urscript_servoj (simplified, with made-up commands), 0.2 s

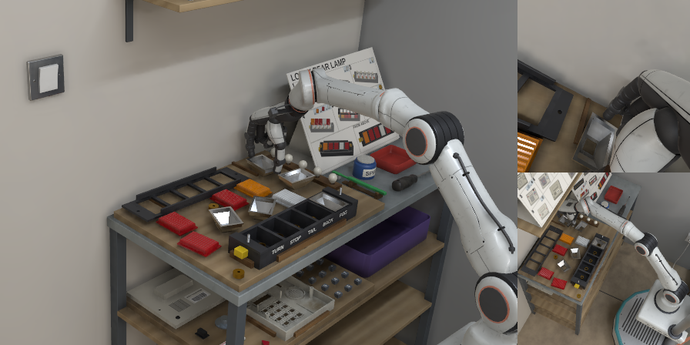R joints 10 44 55 -8 50 -21, 879 -104 60, 2 0 -100, 100 -8 2, 59, tips 21 11 177, 21 122 178, 9 62 105, -14 57 94, -30 55 85. Torso joints 384. Camera -462 1258 969, 63 -63 -45, -68 -73 7
servoj([0.1678, 0.7751, 0.9614, -0.1428, 0.8641, -0.3604])
rq_move(144)
set_thumb([0.021, 0.011, 0.177])
set_index([0.021, 0.122, 0.178])
set_middle([0.009, 0.062, 0.105])
set_ring([-0.014, 0.057, 0.094])
set_little([-0.030, 0.055, 0.085])
set_torso([0.384])

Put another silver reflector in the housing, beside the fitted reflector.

servoj([0.1681, 0.7760, 0.9603, -0.1433, 0.8641, -0.3606])
set_thumb([0.021, 0.012, 0.177])
set_little([-0.030, 0.056, 0.084])
